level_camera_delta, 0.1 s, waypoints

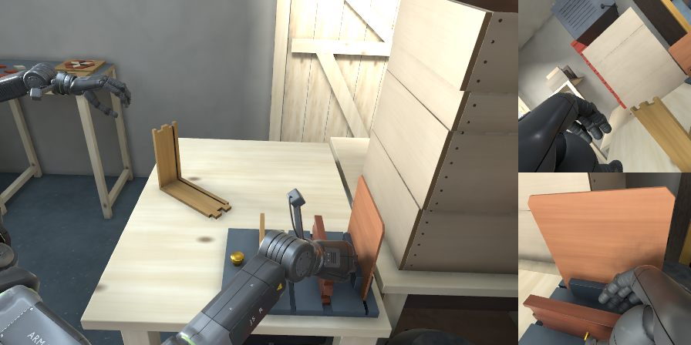R 165 559 579, 0 73 69, 100 0 0, 44, tips 15 18 124, 21 76 125, 4 76 125, -12 77 122, -27 79 109. L -390 420 1004, 66 75 3, -75 66 2, 36, tips 15 -22 124, 21 -72 125, 4 -72 125, -13 -73 122, -28 -75 109. Base. Camera 642, 2 53 85, 100 -4 0

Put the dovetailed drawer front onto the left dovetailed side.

R500510509500500500499t500500500i500500500m500500500r500500500l500500500 L499500501500500500499t500499500i501500499m499501499r500500500l500500500 B500500500
